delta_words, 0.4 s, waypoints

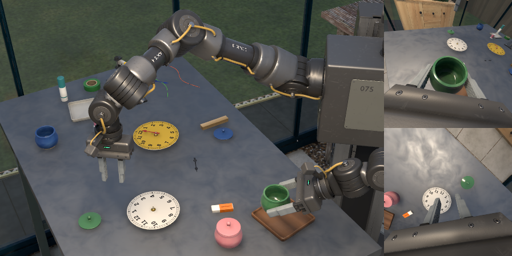R -231 1051 1158, -1 99 -10, -98 0 17, 36. L 179 1085 1092, -85 50 15, 18 0 98, 73. Camera 1244, -2 61 79, 100 3 0

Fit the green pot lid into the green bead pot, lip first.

R left 82 down 63 away 20 tipnear 2 tipleft 1 L right 0 tipaway 0 close 10
